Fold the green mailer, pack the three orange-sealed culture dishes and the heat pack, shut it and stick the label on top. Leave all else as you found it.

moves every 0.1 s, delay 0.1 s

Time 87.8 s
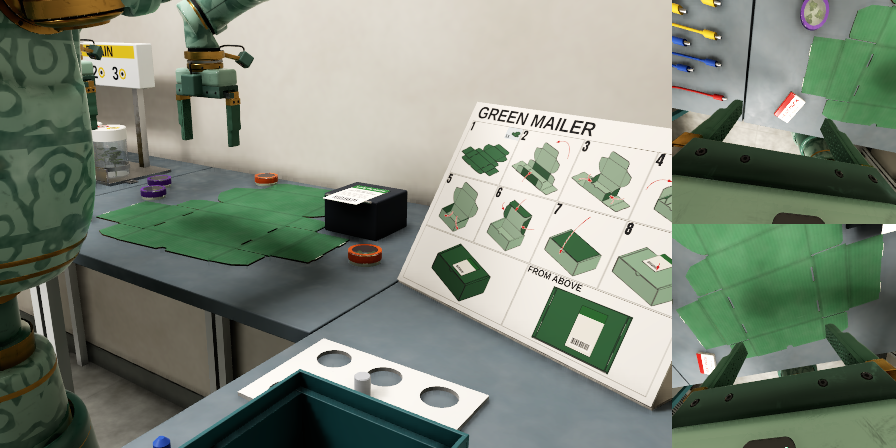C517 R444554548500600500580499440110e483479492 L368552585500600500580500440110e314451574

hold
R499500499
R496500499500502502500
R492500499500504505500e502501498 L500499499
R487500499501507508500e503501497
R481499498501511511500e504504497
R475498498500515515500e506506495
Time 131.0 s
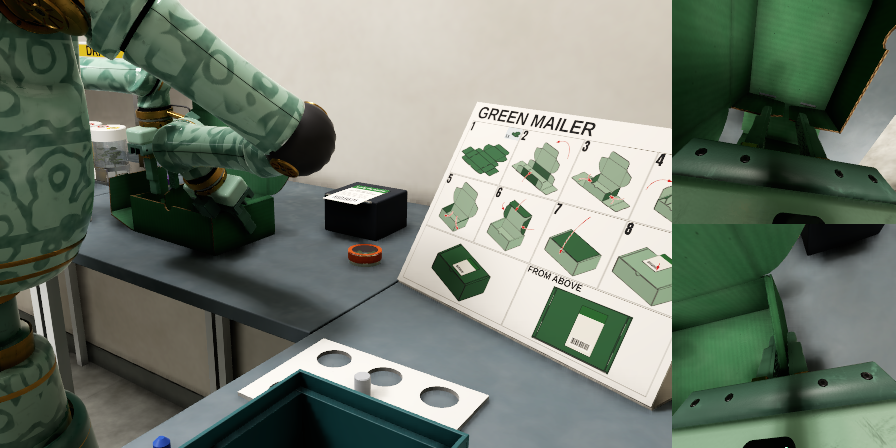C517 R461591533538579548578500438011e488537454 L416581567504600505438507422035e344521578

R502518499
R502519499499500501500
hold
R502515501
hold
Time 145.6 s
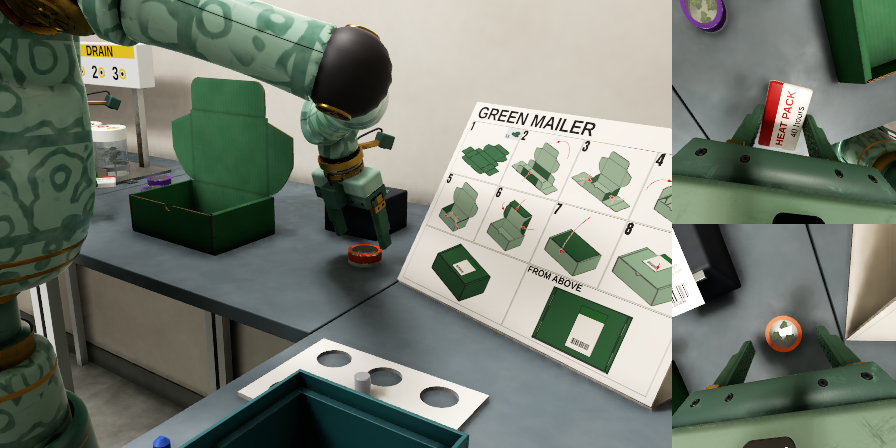C517 R511587505524594524571500430087e502514423 L383577571519598505526500403054e300508577

L559481486500526500500
L557489475501526500500
L555496467501525500500
L553500463500524500500
L552501461500524500500
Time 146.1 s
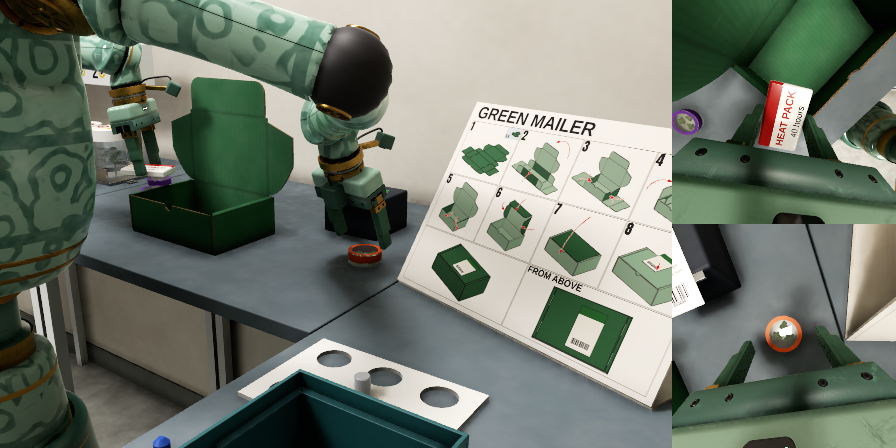C517 R511587505524594524571500430087e502514423 L414570560518598497478501403054e331510583

L552501461500524500500
L551502463500523500500
L543501469500519499500
L531501477500514499500
L516500488500508499500
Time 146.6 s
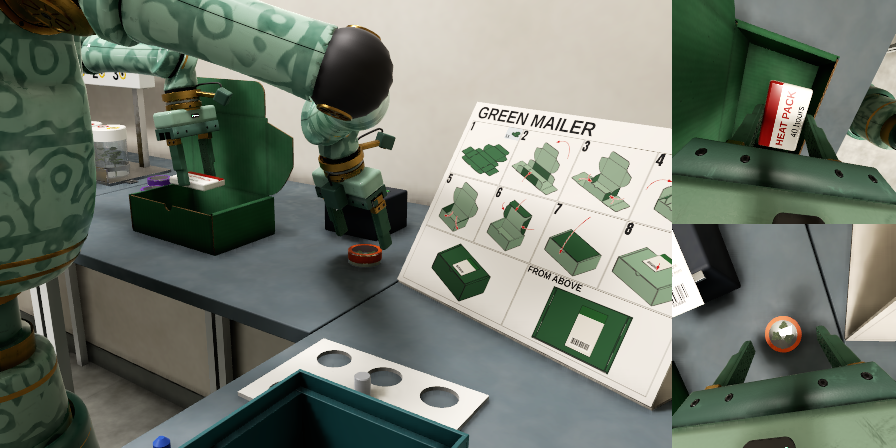C517 R512587505524594524571500430087e502514423 L439571541514599490441500419054e363513576

L504500496
hold
hold
hold
hold
L499513498
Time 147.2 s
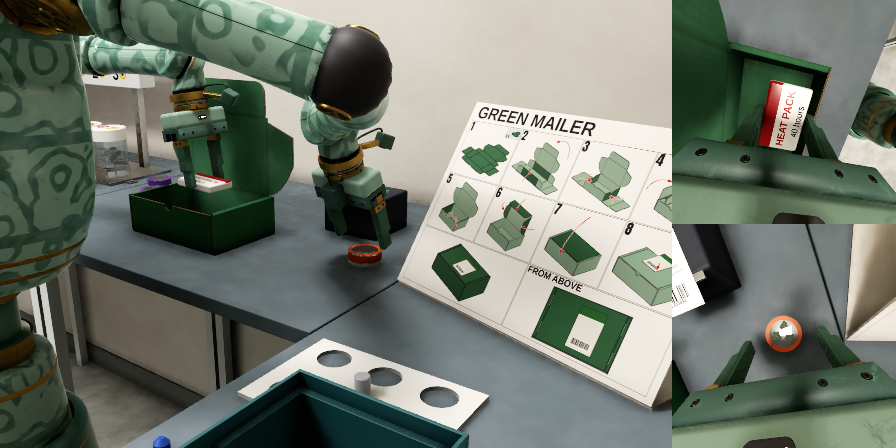C517 R511587505524594525571500430087e502514423 L442571539514598489437500422054e368514573

L499527497
L500535497
R500501500 L501536500
R501508502 L501533501
R501516503 L501527502
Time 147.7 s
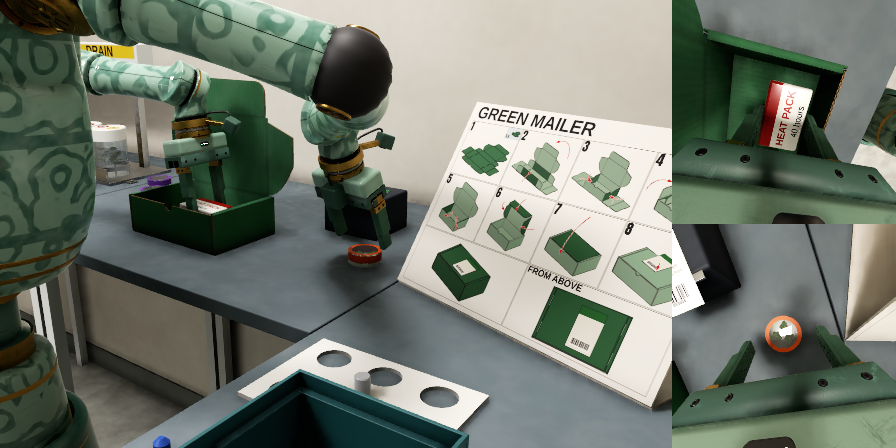C517 R512588505524594525571500430087e502514423 L442585538514598489437500422054e367522570

R502519503 L500520501
R502518503 L499515500
R501511502 L500508499
L500502500500500500510
L500499500500500500507
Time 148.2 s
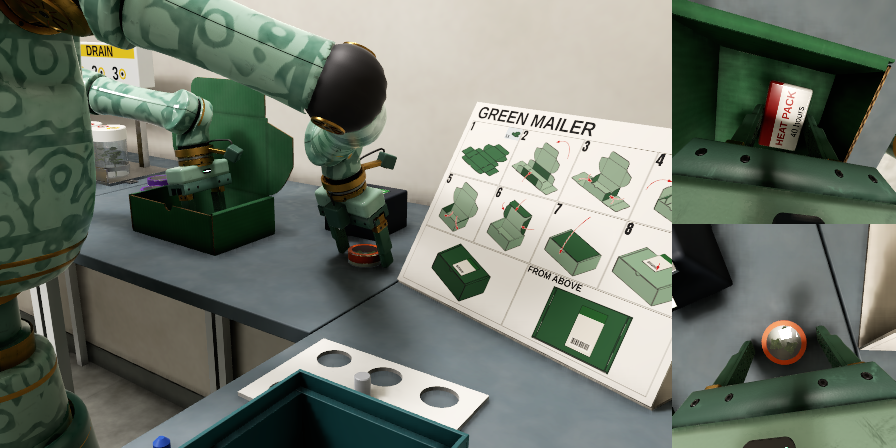C517 R513596507524594524571500430087e501518426 L442595539514598489437500422055e367527566

hold
hold
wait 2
R499499500499500500466 L498485499
R499497500 L497468497
R497484499 L496453497
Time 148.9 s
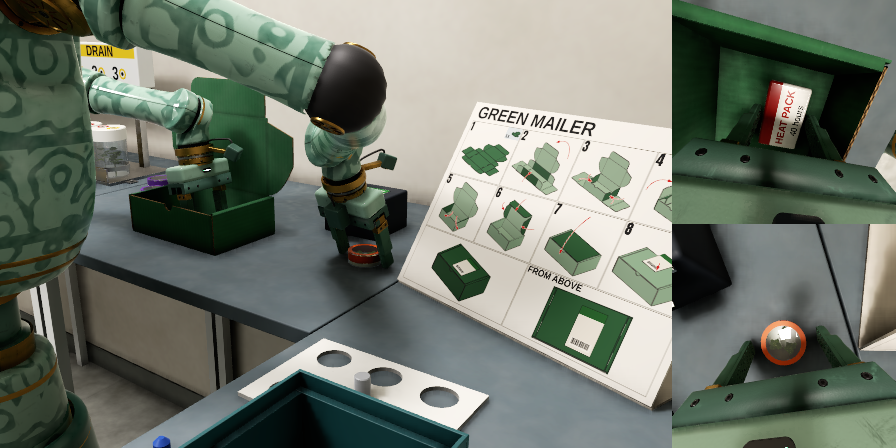C517 R513596507524594524571500430076e501518427 L442593539514598489437500422062e367526567

R492470498499500501500 L494445499500499500524
R473466501496500504500 L485446508500493499500
R454469504493499507500 L476452520500487498500
R442471507491498508500 L467460532499481497500
R439473508490498508500 L462466539499478496500
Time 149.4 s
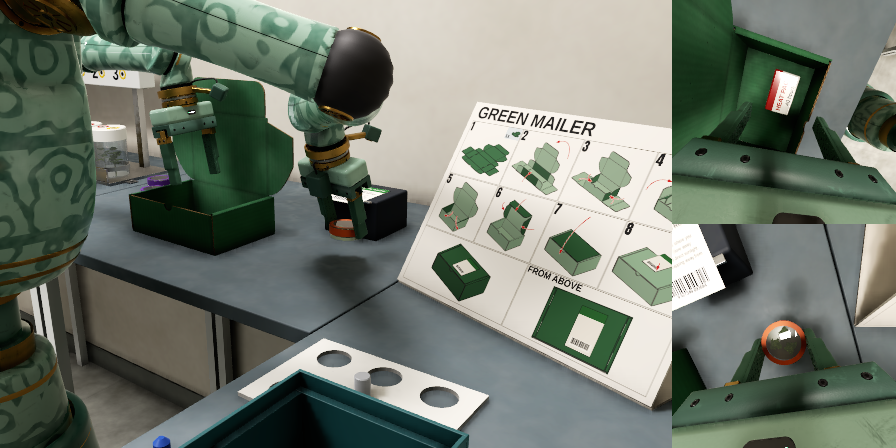C517 R502583507519596519571500430055e503514428 L436567542517598491445502416086e361511577

R438475511490498508500 L461469542500476495500
R438478515492498506500 L463469543500475495500
R439483522496498503500 L467468546500474495500
R441488529500498501500 L471467549500474495500
R444494536504498498500 L476467551500474495500
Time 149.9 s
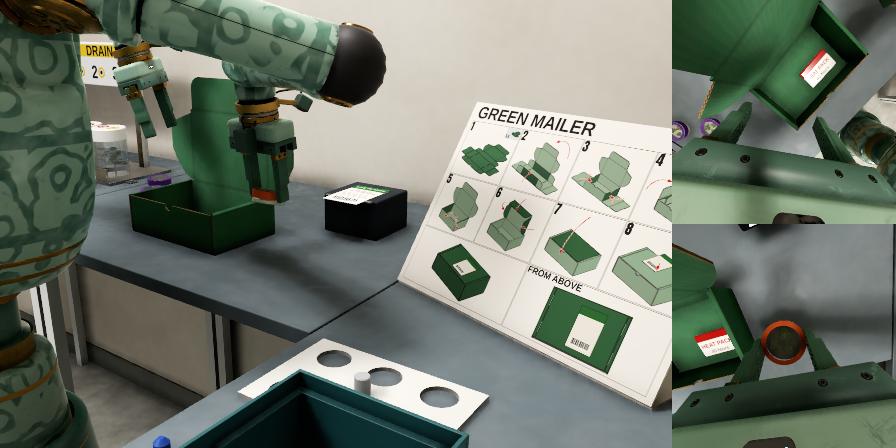C517 R470571515508600506574498433055e502514450 L417549564529596501487505401086e332499586

R447497540506498496500 L481467553500473495500
R448499541507498495500 L486468554500473495500
R448499542508499495500 L490468555500473494500
R448499542508499495500 L491468555500473494500
R450499541508498495500 L492468553501474495500
